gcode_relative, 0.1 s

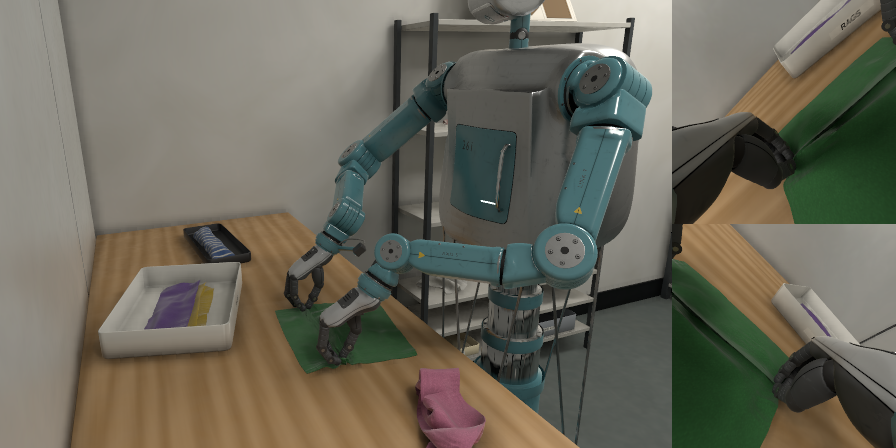R 487 -136 14, 0 0 -100, 100 -7 0, 0, tips 16 44 121, 21 57 124, 4 57 124. L 502 100 14, 0 0 -100, -100 8 0, 0, tips 17 -43 121, 21 -57 124, 4 -58 124. Base. Camera 839 903 532, -37 -89 -29, -92 39 -2

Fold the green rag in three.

T1 G91 G1 X-1.0 Y0.0 Z0.6
T1 M100 (thumb) -0.1 2.7 -1.2
T1 M100 (index) -0.3 -2.3 -1.0
T1 M100 (middle) 0.0 -1.3 -0.3
T2 G91 G1 X-0.3 Y-0.1 Z0.5
T2 M100 (thumb) 0.6 -3.1 -1.5
T2 M100 (index) -0.4 2.0 -0.9
T2 M100 (middle) 0.0 1.0 -0.5
